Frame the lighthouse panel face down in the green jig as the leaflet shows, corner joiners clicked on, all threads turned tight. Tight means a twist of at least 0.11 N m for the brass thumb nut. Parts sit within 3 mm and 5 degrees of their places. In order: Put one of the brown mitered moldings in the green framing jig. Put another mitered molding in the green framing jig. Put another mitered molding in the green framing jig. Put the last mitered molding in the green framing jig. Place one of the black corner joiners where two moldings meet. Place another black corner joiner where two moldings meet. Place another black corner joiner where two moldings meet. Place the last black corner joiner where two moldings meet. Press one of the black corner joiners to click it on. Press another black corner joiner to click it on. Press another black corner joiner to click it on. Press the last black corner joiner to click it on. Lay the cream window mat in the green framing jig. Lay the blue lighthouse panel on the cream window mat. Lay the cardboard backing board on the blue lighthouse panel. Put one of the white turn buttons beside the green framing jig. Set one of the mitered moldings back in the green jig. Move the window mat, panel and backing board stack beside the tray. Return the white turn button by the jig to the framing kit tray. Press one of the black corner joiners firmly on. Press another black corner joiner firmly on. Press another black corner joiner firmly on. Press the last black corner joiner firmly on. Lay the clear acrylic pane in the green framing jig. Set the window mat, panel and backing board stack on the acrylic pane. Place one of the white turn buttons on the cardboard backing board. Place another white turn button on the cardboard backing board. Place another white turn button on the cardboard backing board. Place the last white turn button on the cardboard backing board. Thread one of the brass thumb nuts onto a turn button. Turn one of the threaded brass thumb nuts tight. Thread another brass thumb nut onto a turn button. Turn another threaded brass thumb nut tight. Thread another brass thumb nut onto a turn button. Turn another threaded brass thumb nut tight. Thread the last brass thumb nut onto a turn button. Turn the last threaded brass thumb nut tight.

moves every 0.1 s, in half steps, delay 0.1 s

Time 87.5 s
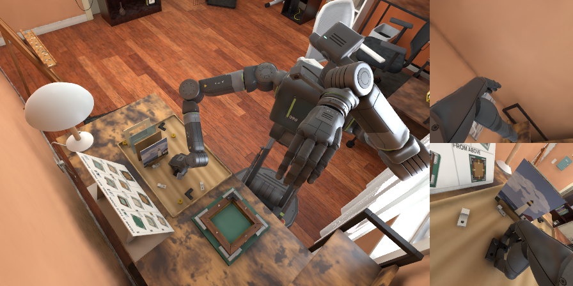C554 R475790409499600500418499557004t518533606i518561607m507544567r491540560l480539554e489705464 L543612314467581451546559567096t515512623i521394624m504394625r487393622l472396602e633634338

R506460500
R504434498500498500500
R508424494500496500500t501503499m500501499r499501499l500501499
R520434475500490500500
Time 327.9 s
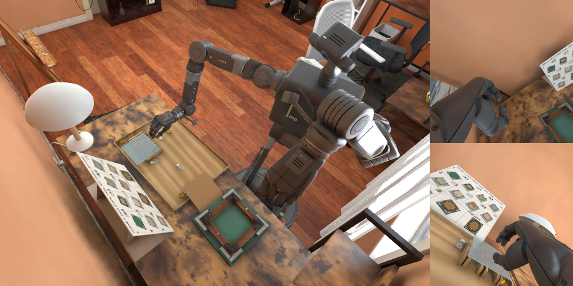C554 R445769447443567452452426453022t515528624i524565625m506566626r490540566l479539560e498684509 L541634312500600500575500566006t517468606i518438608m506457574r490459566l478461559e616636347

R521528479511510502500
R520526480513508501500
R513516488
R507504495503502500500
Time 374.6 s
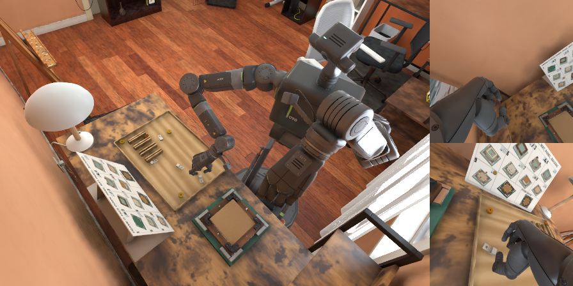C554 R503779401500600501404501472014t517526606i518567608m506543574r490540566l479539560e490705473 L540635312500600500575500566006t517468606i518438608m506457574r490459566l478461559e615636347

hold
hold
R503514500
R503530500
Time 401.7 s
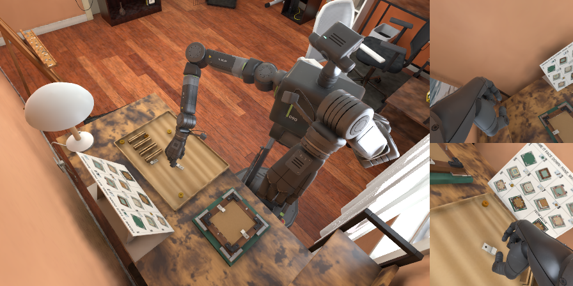C554 R475780417500600500451500413014t518526606i517568608m506544574r490540566l478539560e494686501 L540634312500600500575500566006t517468606i518438608m506457574r490459566l478461559e616636347

hold
hold
hold
R503514500
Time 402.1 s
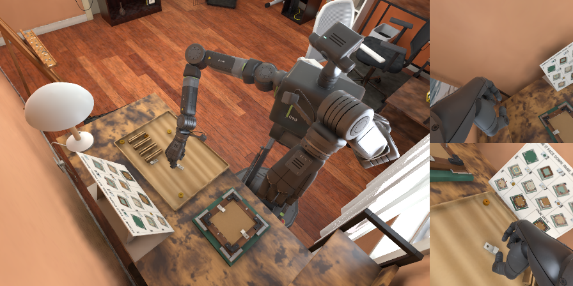C554 R475780417500600500451500413014t518526606i517568608m506544574r490540566l478539560e494686501 L541634312500600500575500566006t517468606i518438608m506457574r490459566l478461559e616636347

R503530500
R503538500
R500532500
R503524500
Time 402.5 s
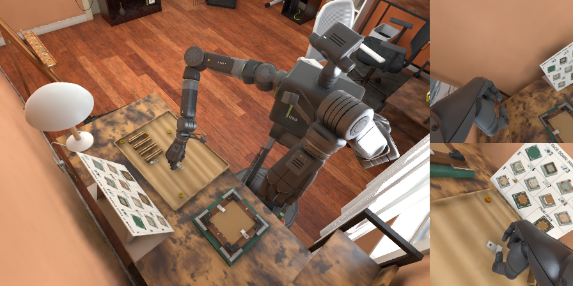C554 R475786416500600500451500413014t518526606i517568608m506544574r490540566l478539560e493689499 L540634312500600500575500566006t517468606i518438608m506457574r490459566l478461559e616636347

R502516501
R503506500
hold
hold
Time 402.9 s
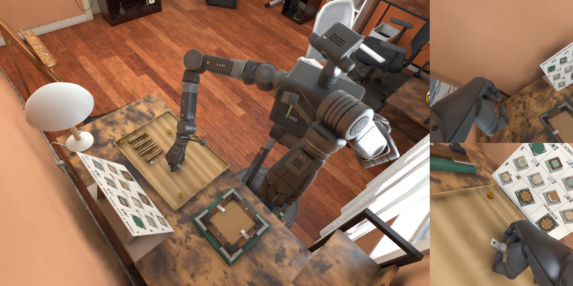C554 R475789416500600500451500413014t518526606i517568608m506544574r490540566l478539560e493691498 L540634312500600500575500566006t517468606i518438608m506457574r490459566l478461559e616636347

Rt500503500i500497500
Rt500505500i500495500
hold
Ri501495500
Ri501495500
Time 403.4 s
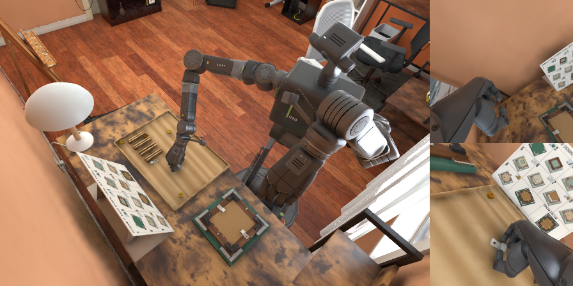C554 R475789416500600500451500413008t518530606i518564608m506544574r490540566l478539560e493691498 L540634312500600500575500566006t517468606i518438608m506457574r490459566l478461559e616636347

Rt500502500i501495500
Rt500499500i500499500
Rt500501499i500498499m500500499
Rt500504497i500496497m500500497r500500497l501500497
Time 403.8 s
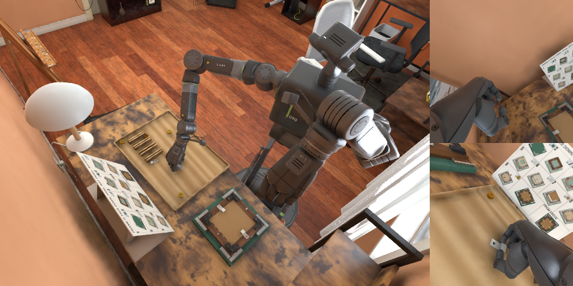C554 R475789416500600500451500413006t517531607i518560608m506544574r490540566l478539560e493691498 L540634312500600500575500566006t517468606i518438608m506457574r490459566l478461559e616636347

Rt501505497i501495497
Rm500500497r500500497
R503498500t500505498i501493497m500500497r500500497l501500498
Rm500500497l501500498
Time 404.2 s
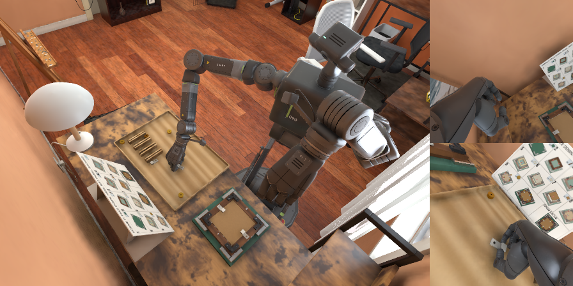C554 R475789416500600500451500413004t518533606i518560608m506544571r490540563l479539557e493691498 L540634312500600500575500566006t517468606i518438608m506457574r490459566l478461559e616636347

Rm500500497r500500497l500500498
Rm500500497r500500497l500500498
hold
R502482501m500500497r500501498l500501498
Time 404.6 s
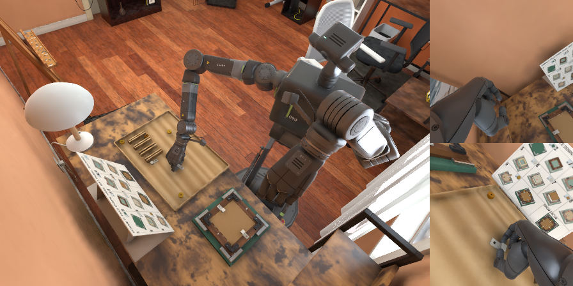C554 R475789416500600500451500413004t518533606i518560608m507544566r490540559l479539554e493691498 L540634312500600500575500566006t517468606i518438608m506457574r490459566l478461559e616636347

R502454501
R507430495500498500500
R518422489500494500500m500501498r499501499l500501499
R538438472500484500500
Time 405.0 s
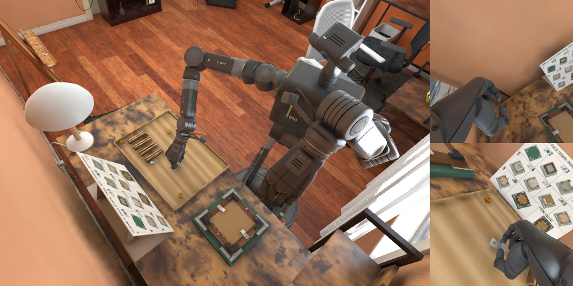C554 R476780416500600500452500412004t518533606i518560608m507544564r490541557l479540552e494686502 L540634312500600500575500566006t517468606i518438608m506457574r490459566l478461559e616636347

R563464452500472500500
R585484433500462500500r500502499l500501499e480506459
R593494427500458500500e478516446
R590496427500458500500e478516441
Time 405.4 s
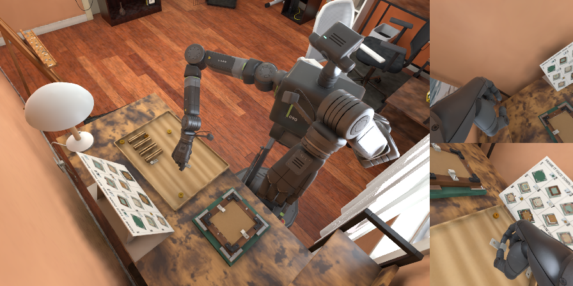C554 R488774406500600500471500404004t518533606i518560608m507545562r490542556l478542551e491687496 L541634312500600500575500566006t517468606i518438608m506457574r490459566l478461559e616636347

R596500430500458500500
R593496430500460500500
R592496429498460499500
R593496427498458499500
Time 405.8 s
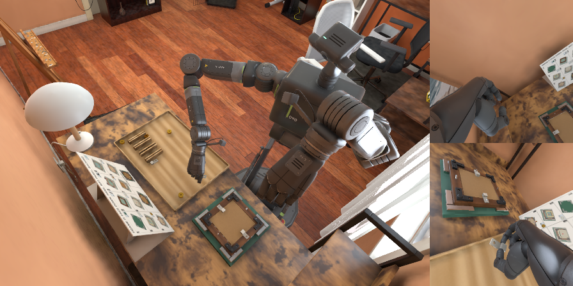C554 R506774391500600501499501400004t518533606i518560608m507545562r490543556l478542551e488691481 L540634312500600500575500566006t517468606i518438608m506457574r490459566l478461559e615636347

R593498430500458500500e489512406
R594498428499458502500e494506397
R592498429499460502500
R592498429498460499500
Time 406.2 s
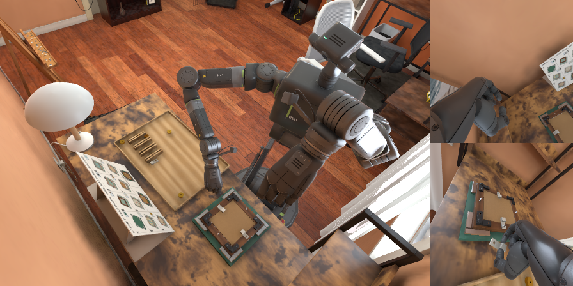C554 R522774378500600500525500403004t518533606i518560608m507545562r490543556l478542551e486693466 L540634312500600500575500566006t517468606i518438608m506457574r490459566l478461559e615636347

R593498430500458500500
R593496430500458500500
R590496433500460500500
R576500444498468499500e531498410
